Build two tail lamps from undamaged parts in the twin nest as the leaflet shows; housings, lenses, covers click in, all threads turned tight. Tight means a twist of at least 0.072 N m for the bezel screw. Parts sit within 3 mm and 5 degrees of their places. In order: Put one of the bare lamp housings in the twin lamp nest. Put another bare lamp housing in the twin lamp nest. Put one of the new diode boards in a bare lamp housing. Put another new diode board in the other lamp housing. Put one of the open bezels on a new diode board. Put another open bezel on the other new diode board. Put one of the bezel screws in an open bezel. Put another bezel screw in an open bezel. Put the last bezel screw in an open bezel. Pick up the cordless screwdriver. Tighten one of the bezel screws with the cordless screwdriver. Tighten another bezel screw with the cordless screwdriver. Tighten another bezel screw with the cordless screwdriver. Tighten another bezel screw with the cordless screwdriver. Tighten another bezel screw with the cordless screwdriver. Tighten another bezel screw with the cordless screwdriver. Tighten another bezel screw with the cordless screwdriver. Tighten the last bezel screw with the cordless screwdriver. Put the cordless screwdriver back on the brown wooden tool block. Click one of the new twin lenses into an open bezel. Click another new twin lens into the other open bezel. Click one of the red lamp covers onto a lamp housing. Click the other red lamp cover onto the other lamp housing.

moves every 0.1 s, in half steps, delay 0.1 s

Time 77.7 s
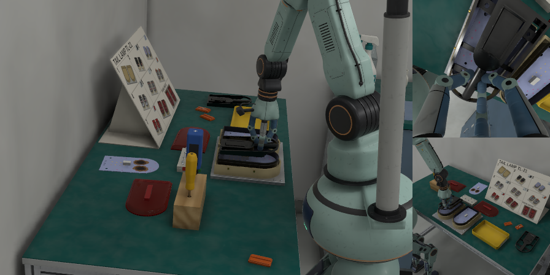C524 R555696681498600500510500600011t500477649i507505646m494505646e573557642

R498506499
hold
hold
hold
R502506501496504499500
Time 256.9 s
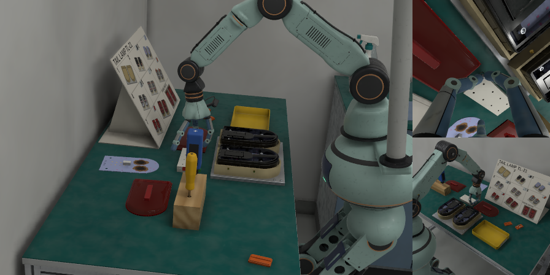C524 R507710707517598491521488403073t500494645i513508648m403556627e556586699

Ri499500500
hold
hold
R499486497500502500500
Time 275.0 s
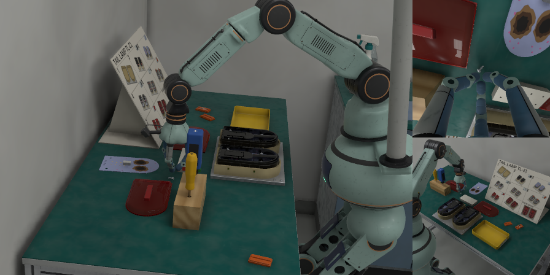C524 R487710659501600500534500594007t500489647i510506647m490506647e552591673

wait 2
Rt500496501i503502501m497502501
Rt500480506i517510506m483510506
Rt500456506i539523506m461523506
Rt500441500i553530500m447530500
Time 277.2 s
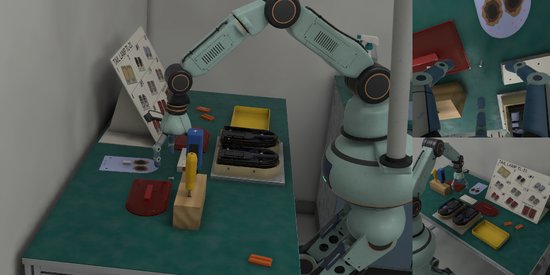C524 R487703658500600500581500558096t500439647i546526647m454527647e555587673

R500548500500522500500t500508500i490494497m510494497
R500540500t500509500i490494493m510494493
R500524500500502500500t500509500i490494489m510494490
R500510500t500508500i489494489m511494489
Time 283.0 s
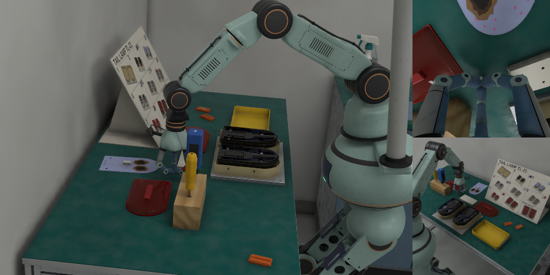C524 R487713658500600500586500550003t500491632i508504632m492505632e551593672

R503480521500458500500i498500499m502498498
R504486527501446498500
R505490529501442498500
R505494529500438500500
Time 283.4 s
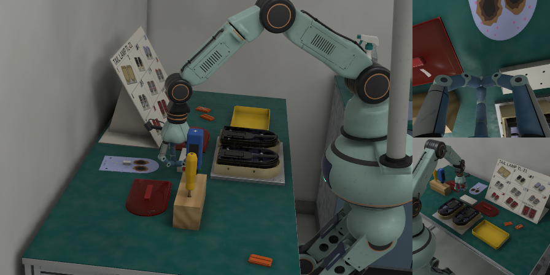C524 R488709663501600500566499575003t500491632i508505632m491505632e553590675

R506496530500438500500
R506496530500438500500
R505496529500438500500
R505498529500438500500
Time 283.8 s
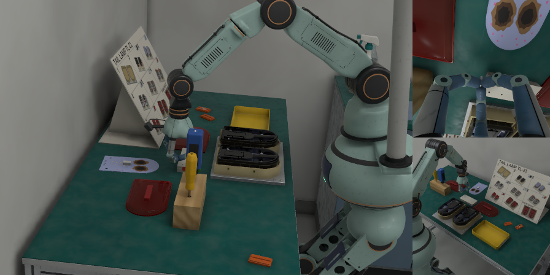C524 R489708669500600500525500597003t500491632i508505632m491505632e554588678

R505500529500438500500
R505500532500438500500
R505500529500440500500
R506500528500440500500
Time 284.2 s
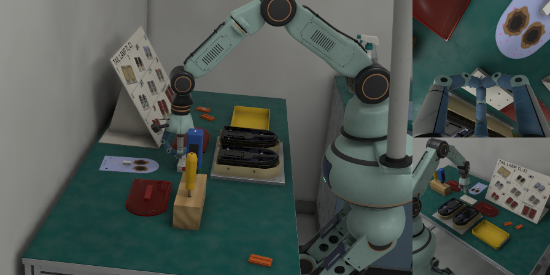C524 R490708676500600500479500598003t500491632i508505632m491505632e554587681

R506502530501438498500
R505504529501438498500
R504506527500442500500
R504508524500450500500
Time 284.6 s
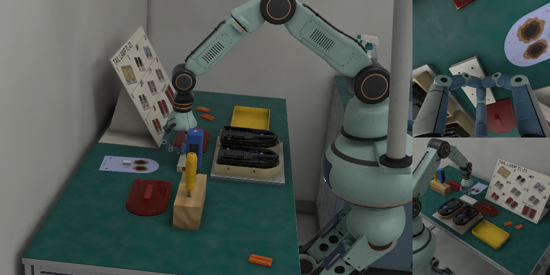C524 R491709682501600500437500578003t500491632i508505632m491505632e554586685

R503510521500460500500
R501512513500474500500
R501514506500488500500
R501510503500496500500
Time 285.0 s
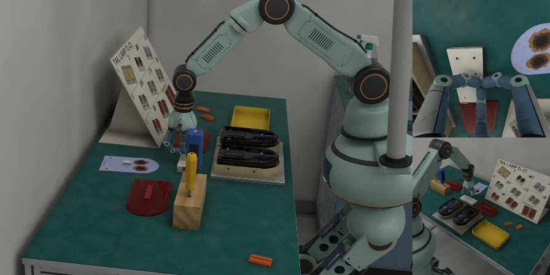C524 R492711686501600500419500559003t500491632i508505632m491505632e554588686

R502504501500498500500
hold
R500500500
hold
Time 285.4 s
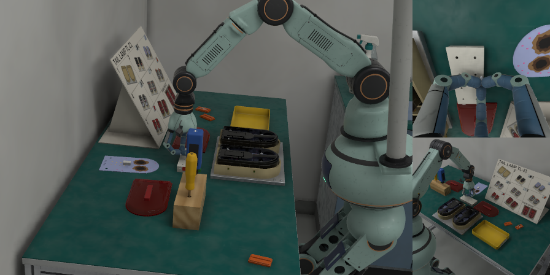C524 R492712686500600500419500558003t500491632i508505632m491505632e553588686

hold
R500506500
R500510500
R500512500
R500512500
R500510500
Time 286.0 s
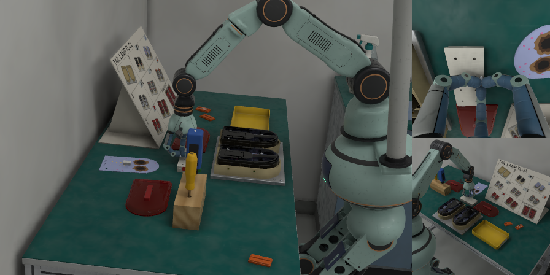C524 R492714686501600500419500558003t500491632i508505632m491505632e552589686

R500508500
R500506500
hold
hold
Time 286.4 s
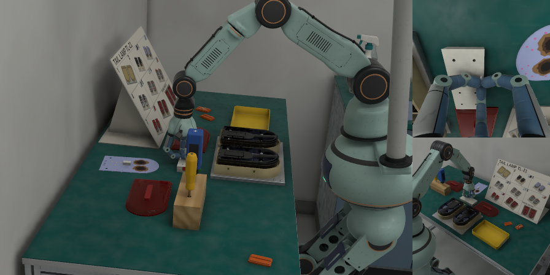C524 R492716686501600500419500558003t500491632i508505632m491505632e552590686

Ri499499500
hold
hold
Rt500501499m501499499
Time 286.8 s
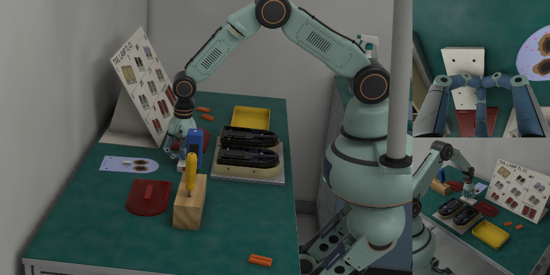C524 R492716686500600500419500558003t500491632i508505632m491505632e552590686

Rt500500499i500500499m500500501
Rt500498500i502501500m498501500
Rt500496500i504503500m496502500
Rt500491500i508505500m492504499
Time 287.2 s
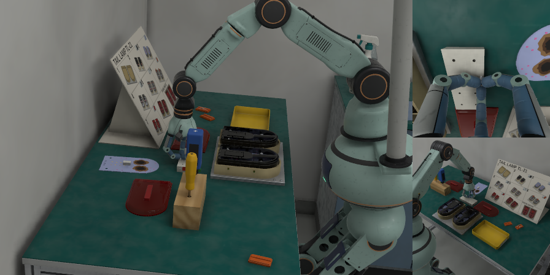C524 R492716686500600500419500558006t500490632i509505632m490506632e552590686

Ri506504500m494504500
Rt500494501
Rt500498501
hold
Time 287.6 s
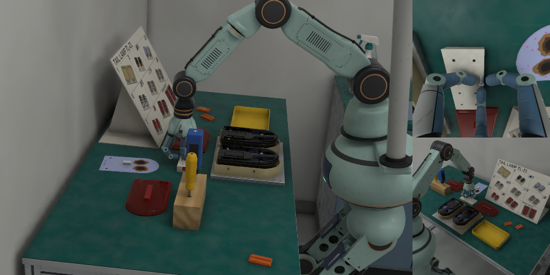C524 R492716686500600500419500558021t500481633i516509632m484510632e552590686

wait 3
R500494500
R500486500
R500480500
R500476500
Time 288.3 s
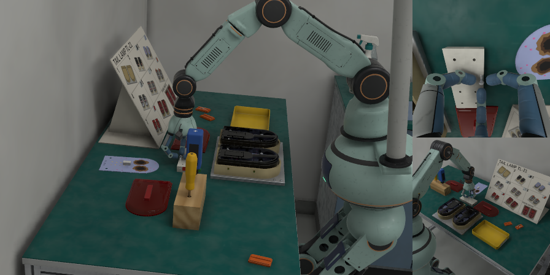C524 R492714686500600500419500558022t500481633i516509632m484510632e553589686

R500476500
R500478500
R500482500
R500484500
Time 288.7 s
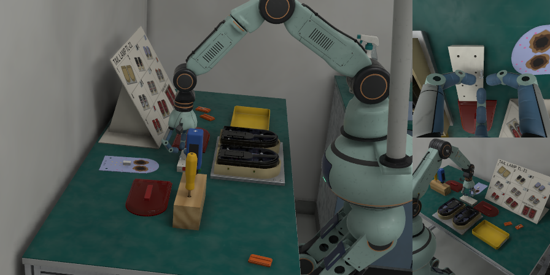C524 R492709686500600500419500558022t500481633i516509632m484510632e555586686

hold
R500496500
hold
hold
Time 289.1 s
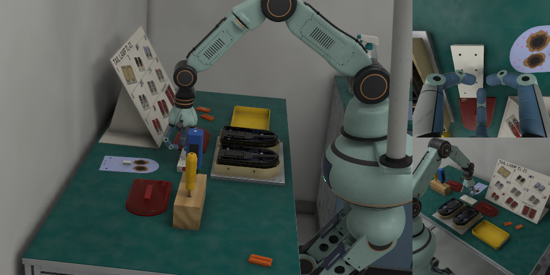C524 R492707686500600500419500558022t500481633i516509632m484510632e555585686

hold
Rt500497502i503501503m498501503
Rt500484511i514508512m486508512
Rt500464516i534520517m466519517
Rt500450512i547527512m453527512
Rt500457504i542524503m458524503
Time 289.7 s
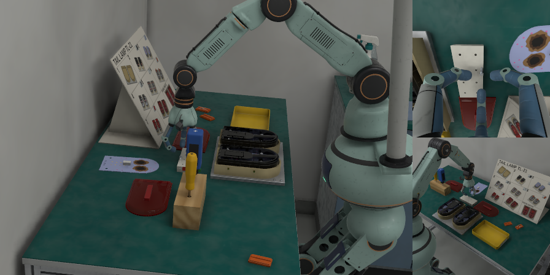C524 R492707686500600500419500558069t500457647i536521647m464521647e555585686

Rt500470498i526515497
hold
hold
hold
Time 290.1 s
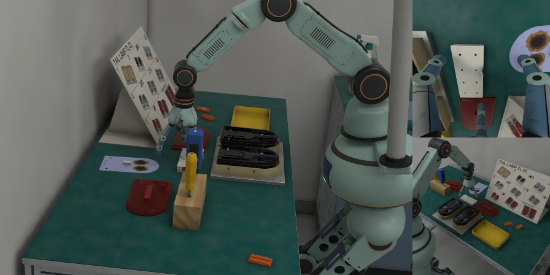C524 R492707686500600500419500558142t500419647i570540647m430541647e555585686

Rt500503500i497498500m487507493
Rt500520506i486492505
Rt500520506m487507492
Rt500520505i486492504m488507491
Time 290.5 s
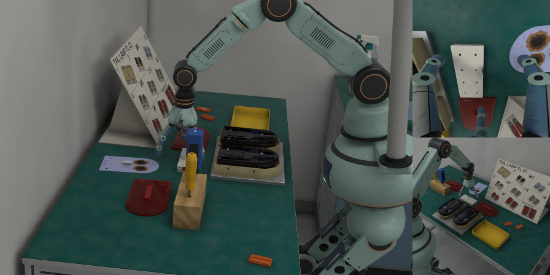C524 R492707686500600500419500558139t500433651i561535650m418547641e555585686

Rt500521503i486492503m489507491
Rt500521502i486492502m489507490
Rt500521501i486492501m491505491
Rt500521499i486492500
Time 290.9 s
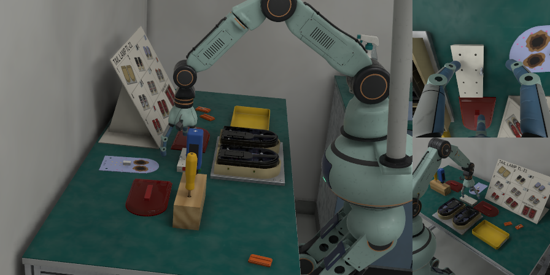C524 R492707686500600500419500558123t500455654i547527653m407554632e555585686

Rt500521497i486492499
Rt500520496i487493498
Rt500520495i490494498
Rt500517494i493496498
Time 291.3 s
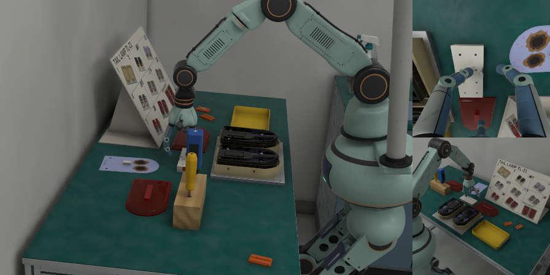C524 R492707686500600500419500558096t500480651i531518652m403556627e555585686

Rt500513494i491495495
R502500501502504497500i493496496
R502500501507508493500
R504502501513516487500
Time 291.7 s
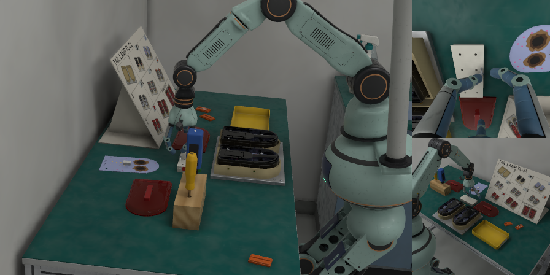C524 R492707686502600501420501560079t500495645i522513647m403556627e555586686

R504502501518522480500
R506502502520524480500
R505502503518520483500
R503502502512514489500
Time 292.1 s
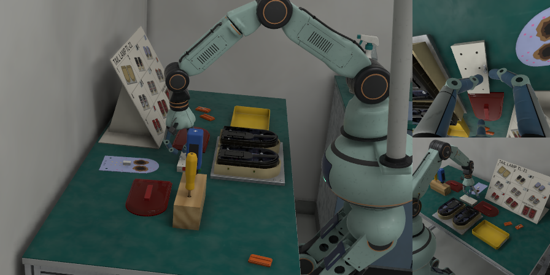C524 R494707687516598513430502572078t500495645i521512647m403556627e551592682

R502504501507508493500
R500504500505504496500
hold
R500500500
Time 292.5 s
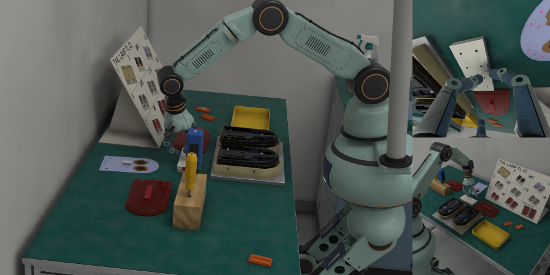C524 R494708687522596517435501576078t500495645i521512647m403556627e549594681

hold
hold
hold
R500506500
R500512500
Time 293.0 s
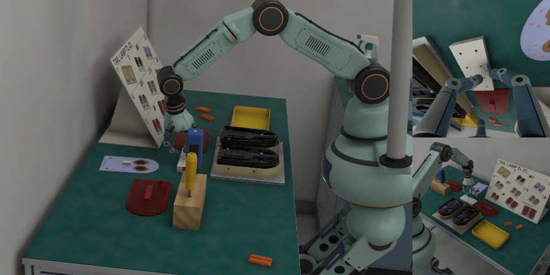C524 R494708687522596517435501576078t500495645i521512647m403556627e549595681

R500516500
R500516500
R498514499
R498510499
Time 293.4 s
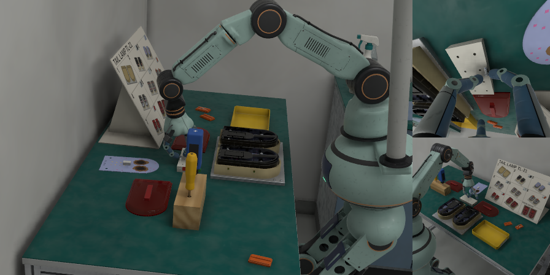C524 R494712687522596517435501576078t500495645i521512647m403556627e548597681

R500506500
R499504502
R497502501
R497502501t500499501
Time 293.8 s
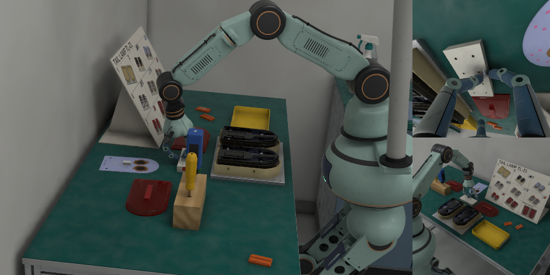C524 R494712687522596517435501576078t500496645i521512647m403556627e548598681

R497502501
hold
Rt500499501
hold
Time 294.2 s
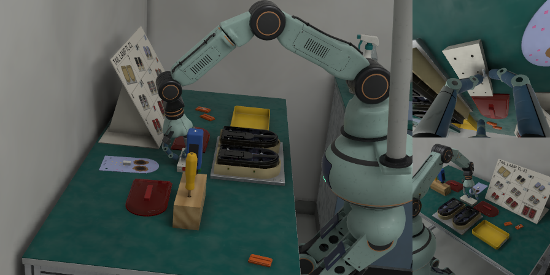C524 R493712688522596517434501576078t500495645i521512647m403556627e548598681

Rt500498501
hold
Rt500499500
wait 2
R498502499501500496500t500499501
R497502498500500493500
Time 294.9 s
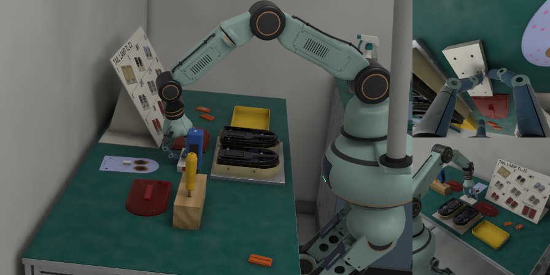C524 R493712688522596517434502576078t500495645i521512647m403556627e547599681

R496502499500500493500
R497504501500500493500
R498504499500500493500
hold
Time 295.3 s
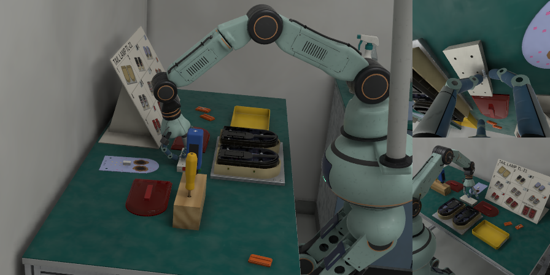C524 R493712687528595517435506576078t500495645i521512647m403556627e546602681

hold
hold
Rt500499500
hold
hold
Ri499499500
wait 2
Ri499499500
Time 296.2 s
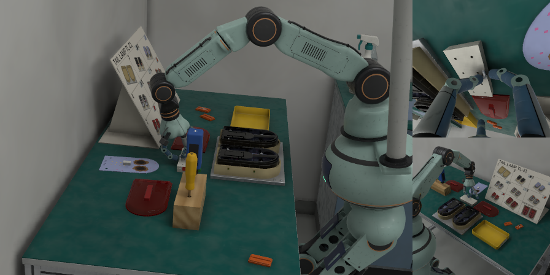C524 R493712687529594517435506575077t500495644i520511647m403556627e545602681

hold
Ri499500500
Ri499500500
hold
Ri499499500
hold
Ri499499500
hold
Ri499500500
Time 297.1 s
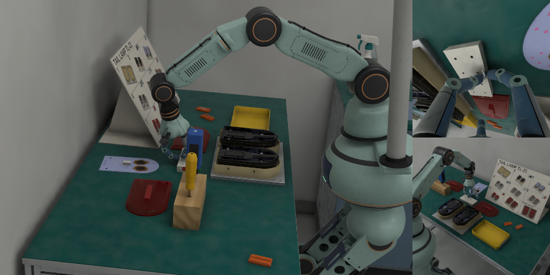C524 R493712687529594517435506575076t500495644i519511647m403556627e545602681

hold
hold
Ri499499500
hold
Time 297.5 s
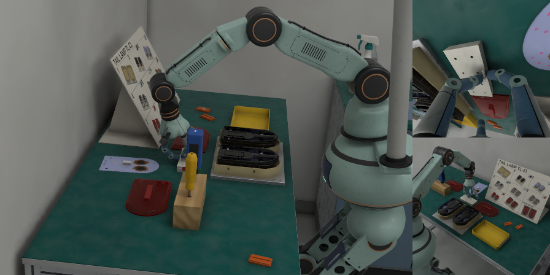C524 R493712687529594517435506575076t500495644i518511647m403556627e545602681

hold
hold
hold
Ri499500500
hold
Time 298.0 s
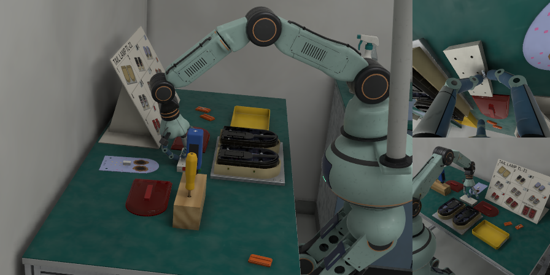C524 R493712687529594517435506575076t500495644i518510647m403556627e545602681

hold
hold
Ri499499500
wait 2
R500500500
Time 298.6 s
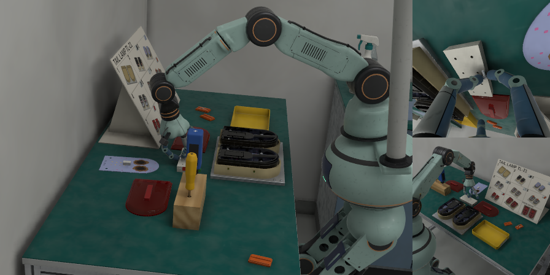C524 R493712687529594517435506575075t500495644i518510647m403556627e545602681

R500498500
R500496500
R500492500i500499500
R500490500
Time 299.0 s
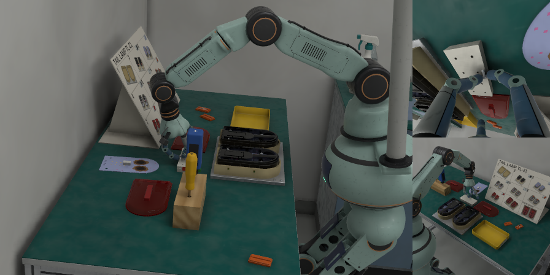C524 R493712687529594517435506576076t500495645i518510647m403556627e546602681

R500490500
R503488499
R506488499i499500500
R507492500
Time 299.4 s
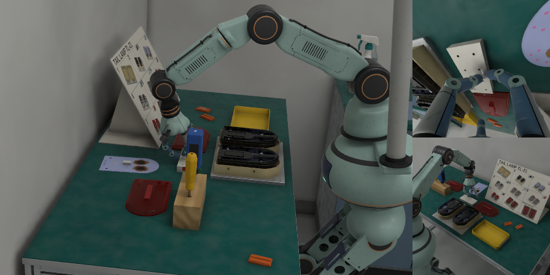C524 R493709687528594517435506575076t500495645i518510647m403556627e547600681

R509494501
R507496500
hold
hold
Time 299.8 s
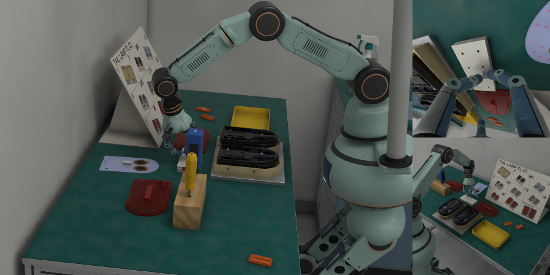C524 R495708687529594517435506576076t500495645i518510648m403556627e548598681

hold
hold
R500490500498496499500
R499480497496490499500
R500480493487476498500
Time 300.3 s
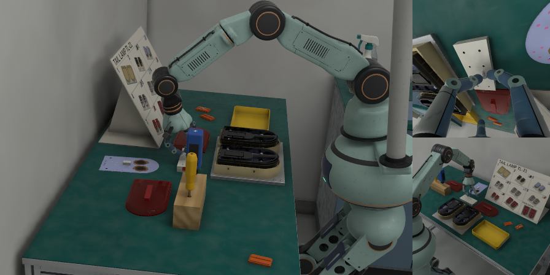C524 R495706687528595517432507573076t500495645i518510648m403556627e548597681

R501486491476460496500
R499490490471448497500
R499494487471444497500
R500496486471442500500
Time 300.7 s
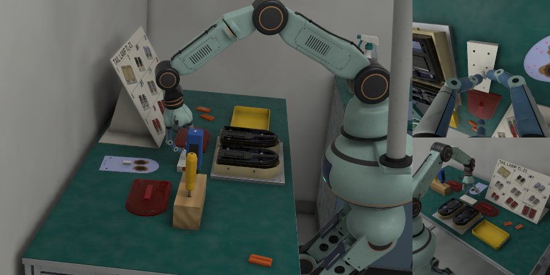C524 R495704684526596507412521542076t500495645i518510648m403556627e550594683

R500498486470440502500
R499500487469440504500
R500500488471440505500
R502500487472440506500
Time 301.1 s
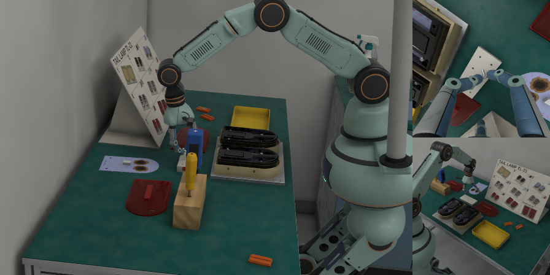C524 R495704681523597497403522494076t500495645i518510648m403556627e551592685

R500502486471442507500
R500502486472442510500
R500502488473440511500
R500500488474442514500
